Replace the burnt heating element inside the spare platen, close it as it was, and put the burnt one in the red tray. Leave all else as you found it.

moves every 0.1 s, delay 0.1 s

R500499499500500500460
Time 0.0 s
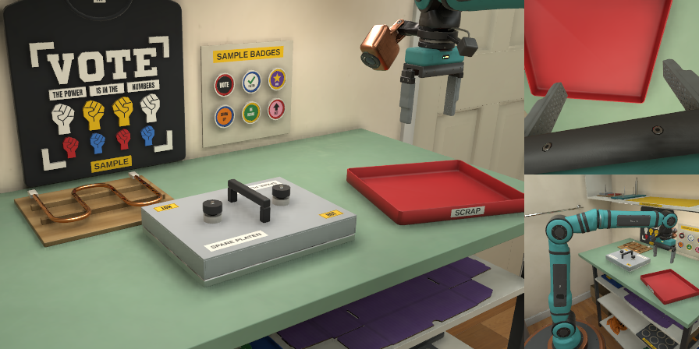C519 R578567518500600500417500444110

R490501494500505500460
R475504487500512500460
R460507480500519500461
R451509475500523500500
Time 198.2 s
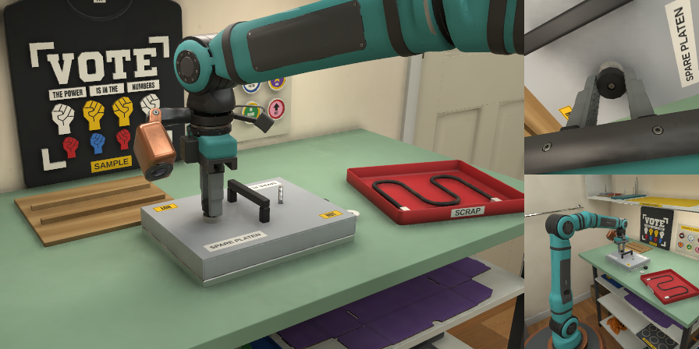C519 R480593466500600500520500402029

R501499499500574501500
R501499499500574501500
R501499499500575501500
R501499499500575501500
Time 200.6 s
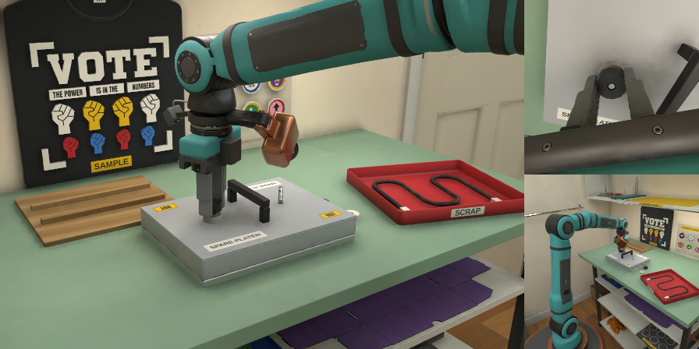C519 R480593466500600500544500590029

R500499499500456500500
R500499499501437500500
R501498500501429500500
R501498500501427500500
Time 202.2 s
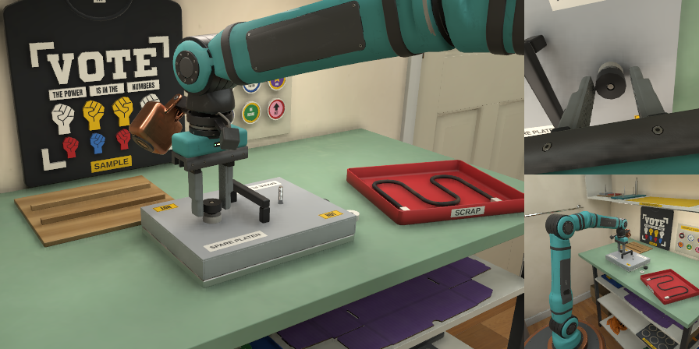C519 R480593466500600500433501425041

R501499500500426500500
R502499500500426500500
R502498499500426500500
R501498499500426500500
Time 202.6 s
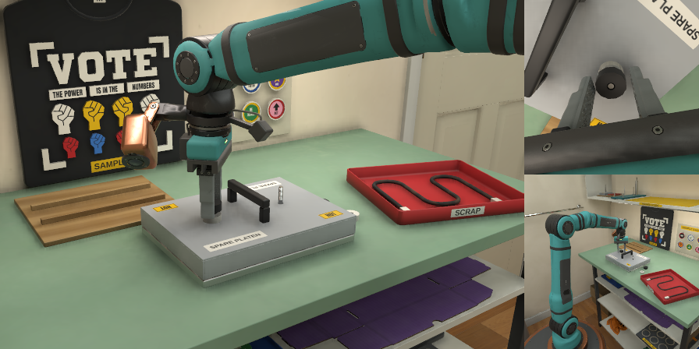C519 R480593466500600501506501400041

R501498499500425500500
R501499500500425500500
R501499500500425499500
R501499500500426499500
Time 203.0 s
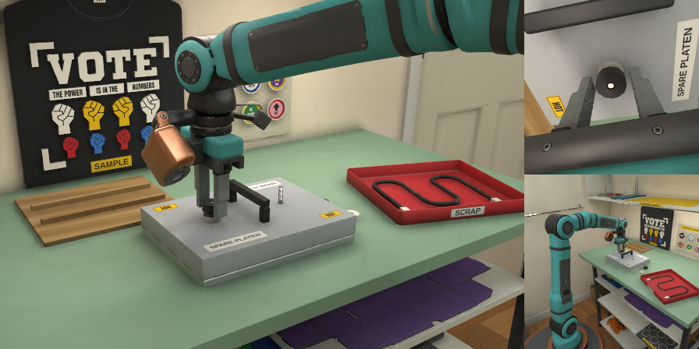C519 R480593466499600501575501434041

R501499500500426499500
R501499500500426499500
R501499500500429500500
R501499499500447500500
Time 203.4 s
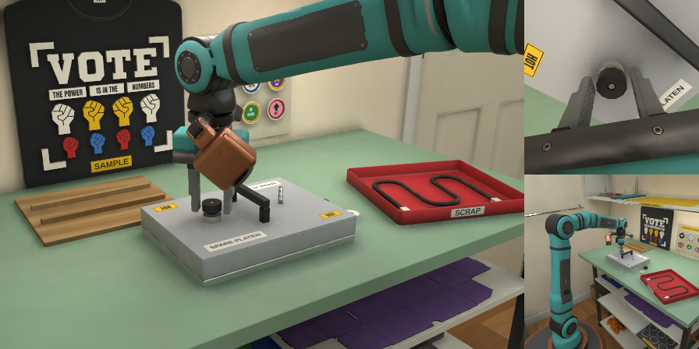C519 R480593466500600500600500505041

hold
hold
R501498499500500499460
R501498500500521500500
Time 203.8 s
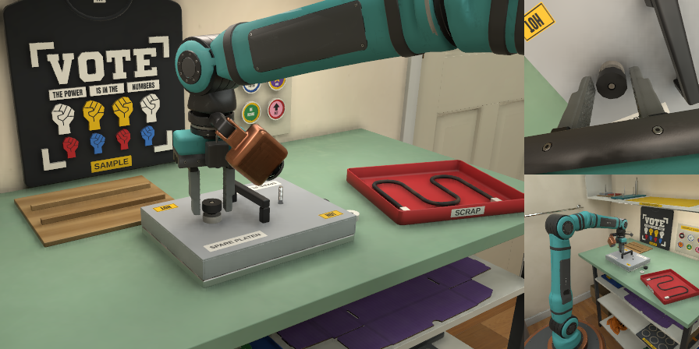C519 R480593466499600500595500532041

R501499500500543500500
R501499500500561500500
R501499500500570500500
R501499499500573500500
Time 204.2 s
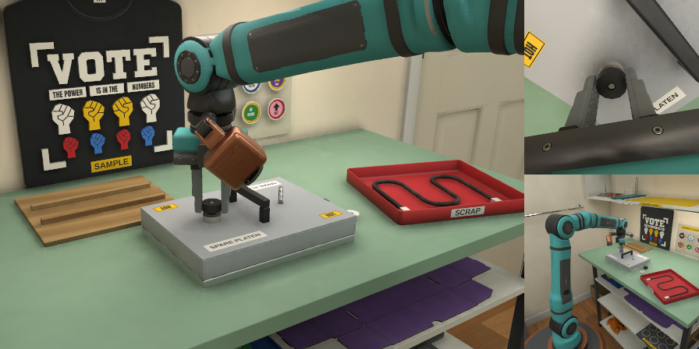C519 R480593466500600500598500481030

R501499499500574501500
R501499499500574501500
R501499499500574501500
R501499499500574501500
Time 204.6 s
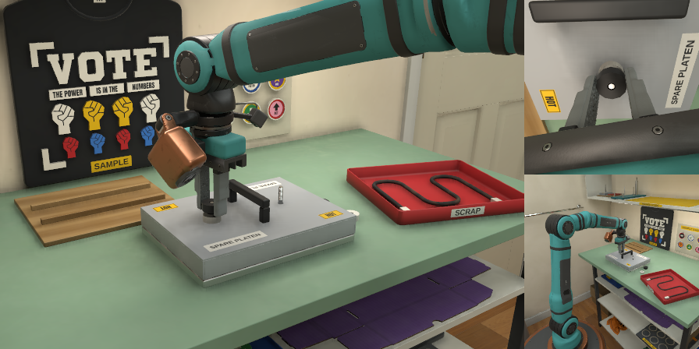C519 R480593466500600500556500417030

R501499499500575501500
R501499499500575501500
R501499499500575501500
R501499499500574501500
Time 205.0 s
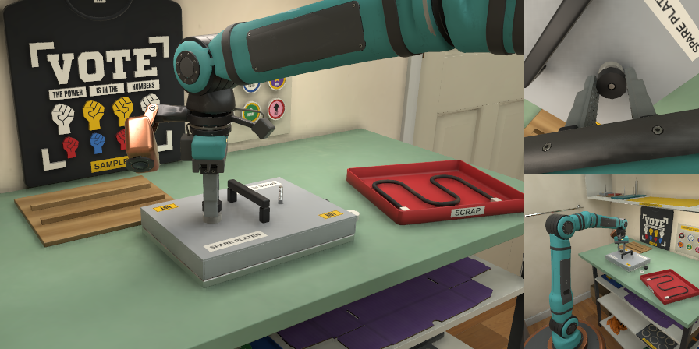C519 R480593466500600500481500402030

R501499499500574501500
R501499499500574501500
R501499499500575501500
R501499499500575501500
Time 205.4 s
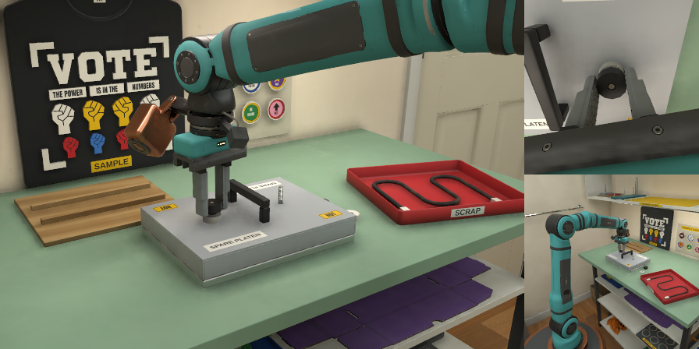C519 R480594466500600500417500444030

R501499499500574501500
R501499499500574501500
R501499499500574500500
R501499499500575500500
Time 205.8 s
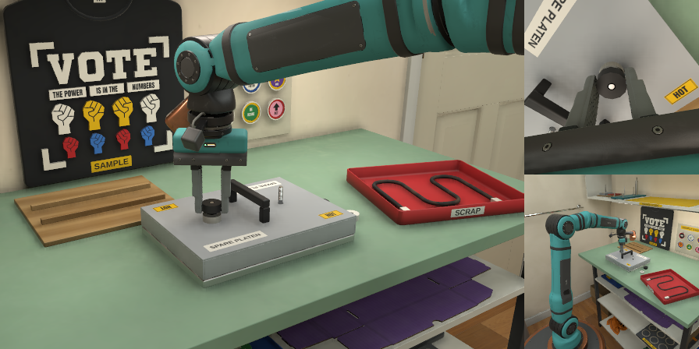C519 R480594466500600500402500519030

R501499499500575500500
R501499499500574500500
R501499499500574500500
R501499499500574500500
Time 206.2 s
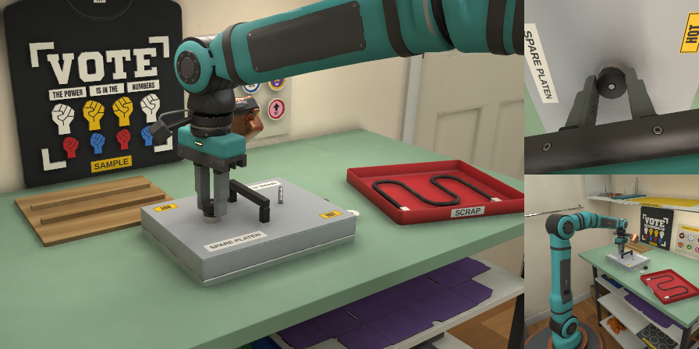C519 R480594466500600500444500583030

R500499499500575500500
R500499499500575500500
R500499499500571500500
R501499499500552500500
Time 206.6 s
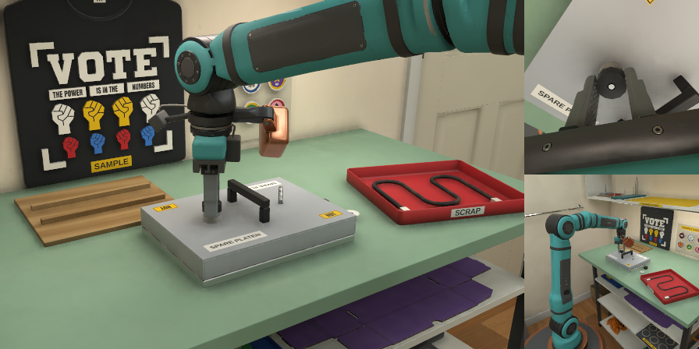C519 R480594466500600500519500598030

R501499499500531500500
hold
hold
hold
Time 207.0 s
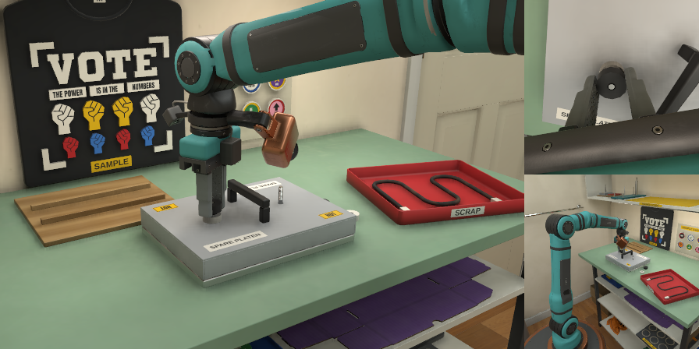C519 R480594466500600500544500590030

hold
R500499499501477500511
R500499499501454500500
R501499500501434500500
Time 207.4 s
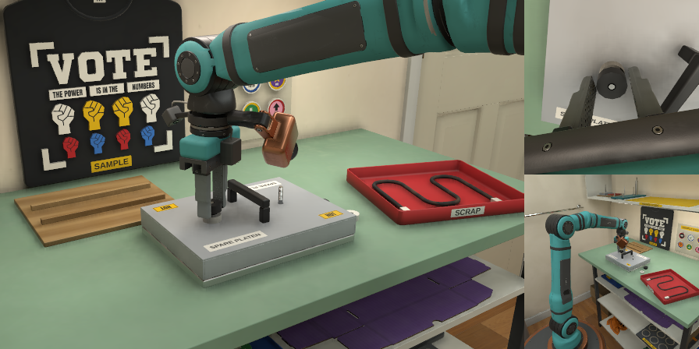C519 R480594466500600500529500596041

R501499500500426500500
R501499500500424500500
R501498499500423500500
R501498499501423500500
